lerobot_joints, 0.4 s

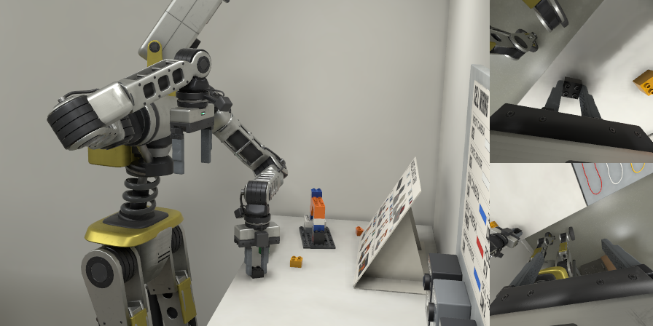R joints 113 68 -78 134 -60 107 -109, 270 -240 370, 0 0 -100, 0 -100 0, 110. L joints 36 33 -75 118 -137 95 30, 281 90 19, -1 1 -100, 74 68 0, 31. Torso joints 476. Base. Camera 958 -1530 687, -39 89 -21, 91 41 1
{"right_j1.pos": 112.9, "right_j2.pos": 68.5, "right_j3.pos": -77.7, "right_j4.pos": 134.0, "right_j5.pos": -59.5, "right_j6.pos": 107.2, "right_j7.pos": -108.8, "right_grip.pos": 100, "left_j1.pos": 35.5, "left_j2.pos": 32.7, "left_j3.pos": -75.4, "left_j4.pos": 118.0, "left_j5.pos": -137.3, "left_j6.pos": 94.9, "left_j7.pos": 29.9, "left_grip.pos": 28, "t1.pos": 476.4, "forward.pos": 0.0, "left.pos": 0.0, "turn_left.pos": 0.0}

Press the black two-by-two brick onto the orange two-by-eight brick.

{"right_j1.pos": 112.9, "right_j2.pos": 68.5, "right_j3.pos": -77.7, "right_j4.pos": 134.0, "right_j5.pos": -59.5, "right_j6.pos": 107.2, "right_j7.pos": -108.8, "right_grip.pos": 100, "left_j1.pos": 36.1, "left_j2.pos": 32.9, "left_j3.pos": -74.7, "left_j4.pos": 119.3, "left_j5.pos": -136.3, "left_j6.pos": 96.2, "left_j7.pos": 30.4, "left_grip.pos": 18, "t1.pos": 476.4, "forward.pos": 0.0, "left.pos": 0.0, "turn_left.pos": 0.0}
